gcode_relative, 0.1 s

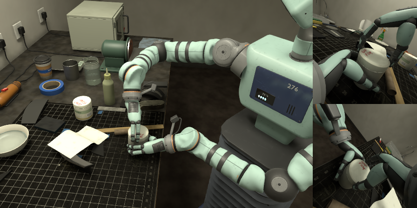R 451 -287 78, 0 0 -100, 60 80 0, 62, tips 13 2 105, 18 79 106, 3 76 105. L 450 -283 30, 10 -91 -40, -99 -11 0, 74, tips 13 11 103, 18 -75 106, 3 -75 105. Camera 830 256 687, -53 -61 -59, -77 64 3

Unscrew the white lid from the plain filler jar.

T1 G91 G1 X0.0 Y0.0 Z0.0 A0.0 B0.0 C0.0 S47.3
T2 G91 G1 X0.0 Y0.0 Z0.0 A0.0 B0.0 C0.0 S48.4
T2 M100 (thumb) 0.4 -11.5 0.2
T2 M100 (index) -0.5 7.9 0.7
T2 M100 (middle) 0.0 4.2 0.1
